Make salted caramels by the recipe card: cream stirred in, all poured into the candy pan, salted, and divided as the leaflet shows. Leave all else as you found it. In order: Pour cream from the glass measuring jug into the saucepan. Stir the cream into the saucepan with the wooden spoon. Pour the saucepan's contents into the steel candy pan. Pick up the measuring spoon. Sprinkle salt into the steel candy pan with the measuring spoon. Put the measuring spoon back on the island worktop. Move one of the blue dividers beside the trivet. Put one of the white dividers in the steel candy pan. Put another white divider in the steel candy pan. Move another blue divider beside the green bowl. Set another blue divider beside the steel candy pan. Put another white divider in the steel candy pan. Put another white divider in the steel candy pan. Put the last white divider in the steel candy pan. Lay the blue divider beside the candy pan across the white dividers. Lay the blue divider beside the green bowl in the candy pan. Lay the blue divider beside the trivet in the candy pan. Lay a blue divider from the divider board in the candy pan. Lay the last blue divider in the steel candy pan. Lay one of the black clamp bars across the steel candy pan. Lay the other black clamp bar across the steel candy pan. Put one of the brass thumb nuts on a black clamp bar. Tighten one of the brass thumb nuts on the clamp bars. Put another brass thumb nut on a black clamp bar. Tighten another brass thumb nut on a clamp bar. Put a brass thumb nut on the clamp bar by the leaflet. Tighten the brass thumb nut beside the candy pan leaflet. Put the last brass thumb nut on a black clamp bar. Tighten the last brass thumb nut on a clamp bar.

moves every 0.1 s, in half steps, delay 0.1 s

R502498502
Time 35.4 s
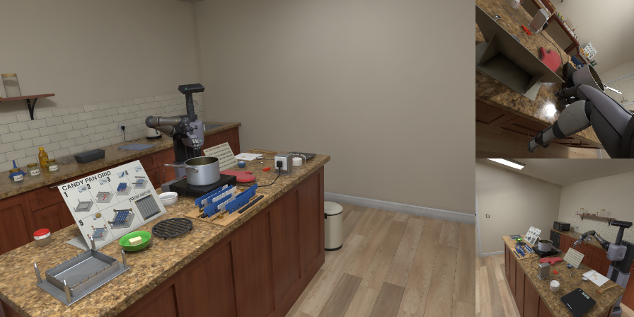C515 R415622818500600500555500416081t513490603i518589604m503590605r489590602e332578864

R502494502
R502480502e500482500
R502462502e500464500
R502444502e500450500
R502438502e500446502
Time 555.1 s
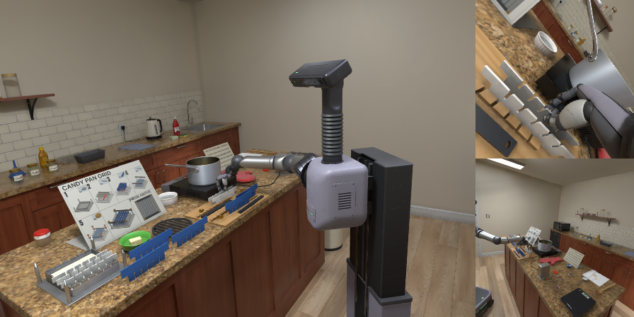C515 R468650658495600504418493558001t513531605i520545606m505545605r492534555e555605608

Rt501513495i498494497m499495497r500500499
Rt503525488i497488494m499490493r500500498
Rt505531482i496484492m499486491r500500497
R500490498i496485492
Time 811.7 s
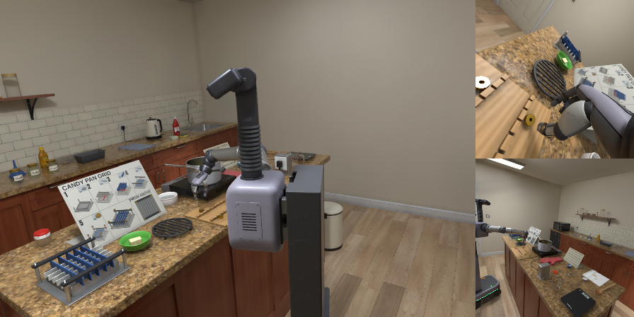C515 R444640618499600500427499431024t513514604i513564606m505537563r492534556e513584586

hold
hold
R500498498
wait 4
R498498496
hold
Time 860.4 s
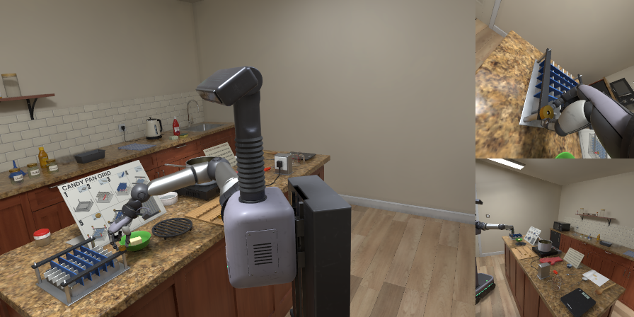C515 R385641511500600500409500458010t512523604i513552605m505537560r492535554e476585542

Rt502494500i499505500
Rt499496500i502504500
Rt492499500i508501500
Rt487504500i513496500
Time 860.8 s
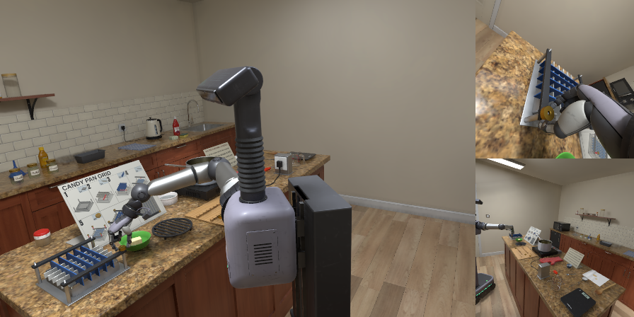C515 R385641511500600500409500458018t512517605i514557605m505537560r492535554e476585542

Rt486507500i512493500
Rt492508500i506493500
Rt502510499i499490498
Rt509513499i493487496
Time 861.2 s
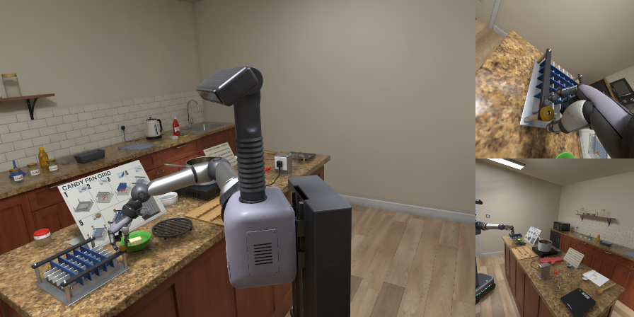C515 R385641511500600500409500458008t498524605i527551606m505537560r492535554e476585542

Rt511513498i492486495
Rt511507499i493489496
hold
Rt511507498i493489495
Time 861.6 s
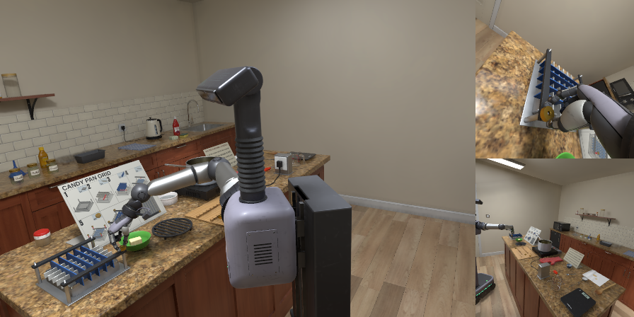C515 R385641511500600500409500458003t503527605i524549606m505537560r492535554e476585542

Rt511509498
Rt511510497i494489495
Rt511511496i495488494
Rt510512496i495487495
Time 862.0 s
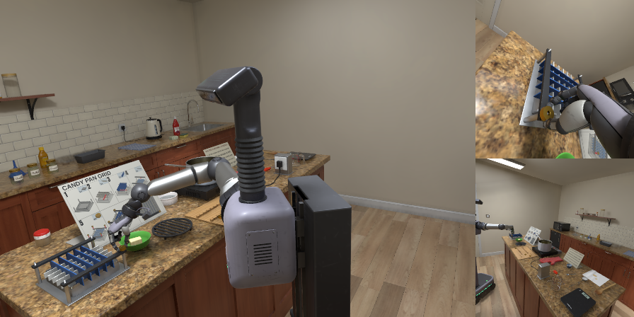C515 R385641511500600500409500458008t507524605i520551606m505537560r492535554e476585542

Rt509513496
hold
Rt502497500i498502500
Rt501495500i498505500
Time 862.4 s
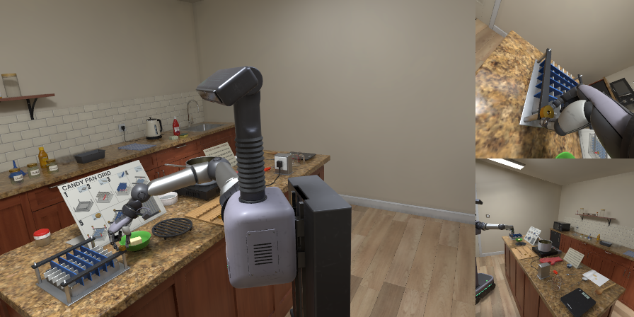C515 R385641511500600500409500458010t514522605i514552606m505537560r492535554e476585542

Rt499495500i499505500
Rt494497500i505503500
Rt488501500i511499500
Rt486506500i514494500
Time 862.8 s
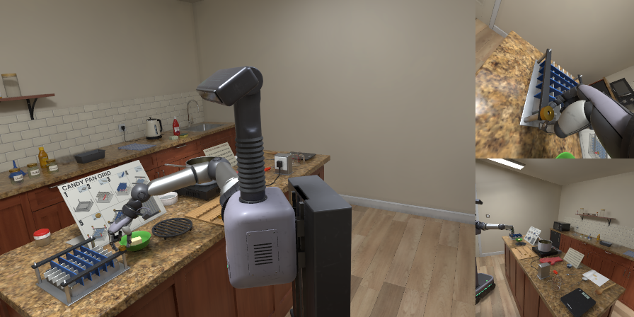C515 R385641511500600500409500458018t510517605i516557606m505537560r492535554e476585542

Rt490508500i510493500
Rt498510500i502491499
Rt507512499i495488497
Rt511513498i492486495
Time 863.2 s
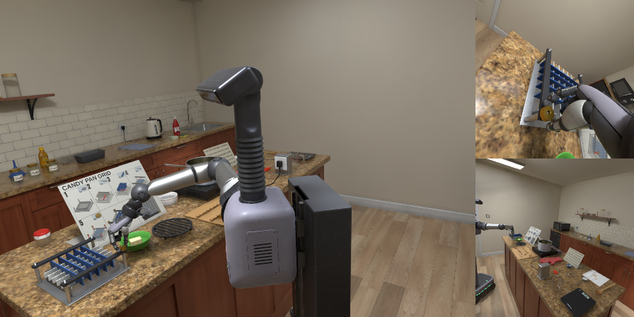C515 R385641511500600500409500458004t500526605i527549605m505537560r492535554e476585542

Rt511507499i493489496
hold
Rt511507498i493490495
hold
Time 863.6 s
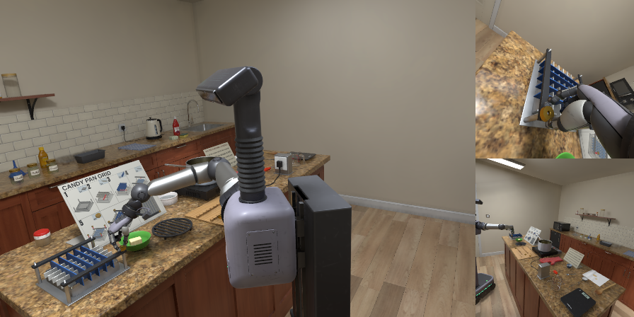C515 R385641511500600500409500458003t503527605i524548606m505537560r492535554e476585542

Rt511509497i493489495
Rt511511497i494489495
Rt511512496i494488495
Rt510513496
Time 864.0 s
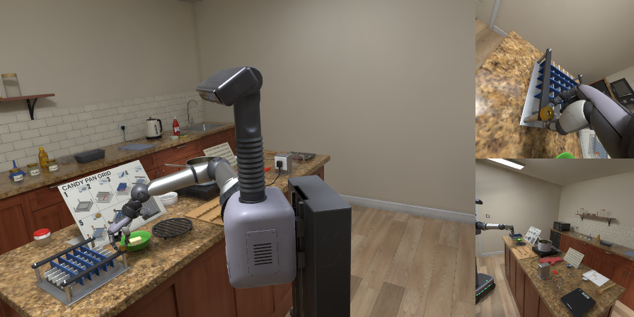C515 R385641511500600500409500458009t508523605i518551606m505537560r492535554e476585542

hold
Rt503499500i499502500
Rt501496499i499505500
Rt500496500i499505500
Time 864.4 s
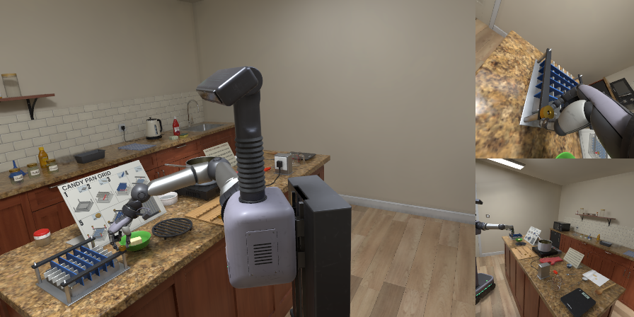C515 R385641511500600500409500458012t514520605i513553605m505537560r492535554e476585542

Rt497497500i503503500
Rt490500500i509500500
Rt486504500i513496500
Rt487507500i512494500
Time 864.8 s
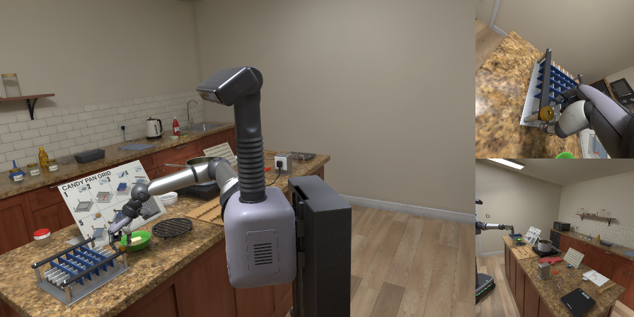C515 R385641511500600500409500458017t507518605i519556605m505537560r492535554e476585542

Rt494508500i505493500
Rt504511499i498489498
Rt510514499i492486496
Rt512509499
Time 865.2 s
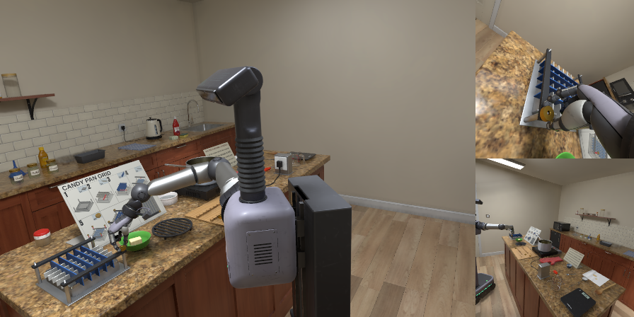C515 R385641511500600500409500458003t501527605i526548605m505537560r492535554e476585542

Rt511507499
Ri494490495
Rt511508498i493489495
Rt511509497
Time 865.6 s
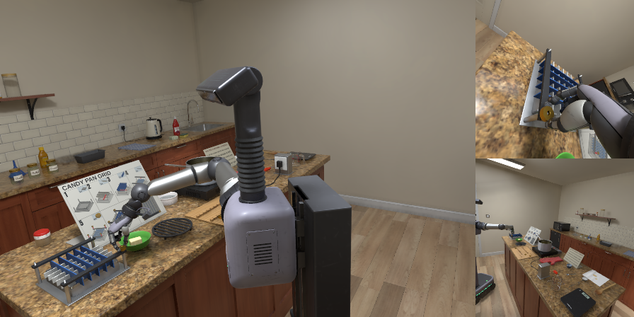C515 R385641511500600500409500458004t503526605i524549605m505537560r492535554e476585542

Rt512510497i494489495
Rt511512496i494488495
Rt511513496
Ri497487495
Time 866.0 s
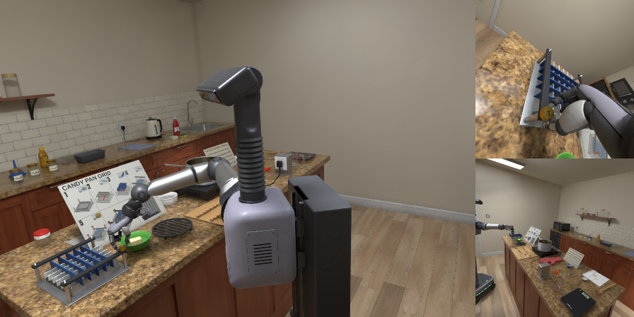C515 R385641511500600500409500458009t509523605i516552606m505537560r492535554e476585542

Rt504499500i498501500
Rt502497500i499504500
Rt501495500i499505500
Rt500496500i501504500
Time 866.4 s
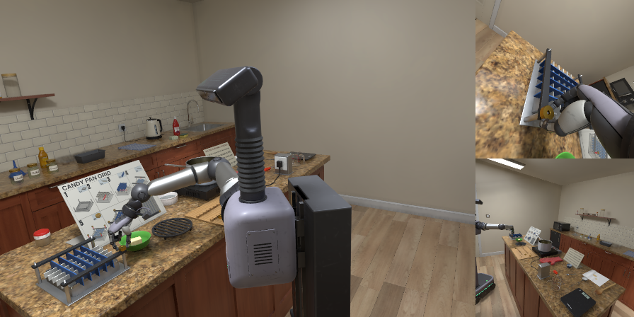C515 R385641511500600500409500458014t513520605i513555606m505537560r492535554e476585542

Rt493499500i506502500
Rt487503500i512497500
Rt485507500i513494500
Rt491508499i508493499
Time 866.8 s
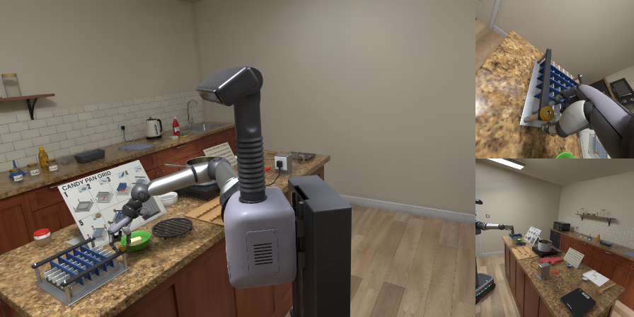C515 R385641511500600500409500458015t504519605i522556606m505537560r492535554e476585542

Rt501510499i501491498
Rt508512499i494488497
Rt511513499i492486496
Rt511507499i493489496
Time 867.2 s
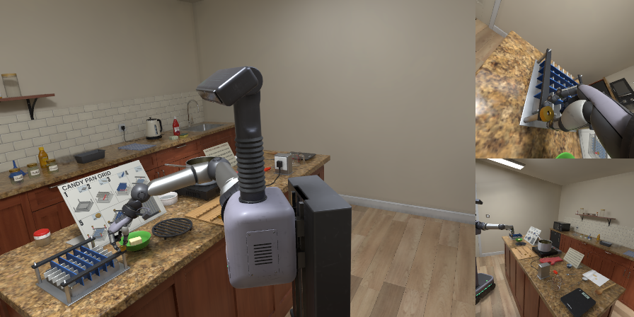C515 R385641511500600500409500458002t501528605i526549605m505537560r492535554e476585542

R502500498t511507499
Rt511507498i493489495
Rt511508498
Rt512509497i494489495
